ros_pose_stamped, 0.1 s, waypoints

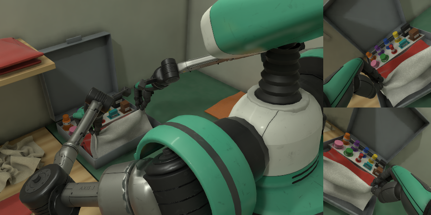R 610 -123 116, 6 6 -100, 100 6 7, 0, tips 20 44 123, 26 56 127, 5 47 122, -10 43 56, -22 42 51. L 606 81 108, 4 -5 -100, -100 0 -4, 0, tips 17 -37 123, 24 -49 125, 5 -45 123, -10 -43 56, -22 -42 51. Base. Camera -194 457 789, 63 -53 -56, -64 -77 0
right_pose: {position: {x: 0.6098, y: -0.1234, z: 0.1165}, orientation: {x: 0.684, y: 0.728, z: 0.043, w: 0.003}}
right_gripper: {position: 0.0000}
right_thumb: {thumb_x: 0.0197, thumb_y: 0.0435, thumb_z: 0.1227}
right_index: {index_x: 0.0258, index_y: 0.0557, index_z: 0.1270}
right_middle: {middle_x: 0.0048, middle_y: 0.0468, middle_z: 0.1225}
right_ring: {ring_x: -0.0100, ring_y: 0.0427, ring_z: 0.0561}
right_little: {little_x: -0.0217, little_y: 0.0415, little_z: 0.0512}
left_pose: {position: {x: 0.6065, y: 0.0809, z: 0.1079}, orientation: {x: 0.705, y: -0.708, z: 0.030, w: 0.004}}
left_gripper: {position: 0.0000}
left_thumb: {thumb_x: 0.0166, thumb_y: -0.0367, thumb_z: 0.1234}
left_index: {index_x: 0.0240, index_y: -0.0490, index_z: 0.1253}
left_middle: {middle_x: 0.0054, middle_y: -0.0452, middle_z: 0.1229}
left_ring: {ring_x: -0.0099, ring_y: -0.0426, ring_z: 0.0558}
left_little: {little_x: -0.0220, little_y: -0.0419, little_z: 0.0506}
base: {forward: 0.0000, left: 0.0000, turn_left: 0.000}

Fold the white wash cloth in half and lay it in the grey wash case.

right_pose: {position: {x: 0.5980, y: -0.1253, z: 0.1450}, orientation: {x: 0.685, y: 0.728, z: 0.034, w: -0.007}}
right_thumb: {thumb_x: 0.0199, thumb_y: 0.0709, thumb_z: 0.1083}
right_index: {index_x: 0.0186, index_y: 0.0339, index_z: 0.1166}
right_middle: {middle_x: 0.0050, middle_y: 0.0371, middle_z: 0.1164}
right_ring: {ring_x: -0.0101, ring_y: 0.0429, ring_z: 0.0559}
right_little: {little_x: -0.0207, little_y: 0.0399, little_z: 0.0528}
left_pose: {position: {x: 0.5901, y: 0.0753, z: 0.1331}, orientation: {x: 0.705, y: -0.708, z: 0.018, w: 0.019}}
left_thumb: {thumb_x: 0.0198, thumb_y: -0.0679, thumb_z: 0.1082}
left_index: {index_x: 0.0177, index_y: -0.0304, index_z: 0.1165}
left_middle: {middle_x: 0.0047, middle_y: -0.0347, middle_z: 0.1160}
left_ring: {ring_x: -0.0100, ring_y: -0.0428, ring_z: 0.0557}
left_little: {little_x: -0.0216, little_y: -0.0419, little_z: 0.0505}
base: {forward: -0.0010, left: 0.0002, turn_left: 0.000}
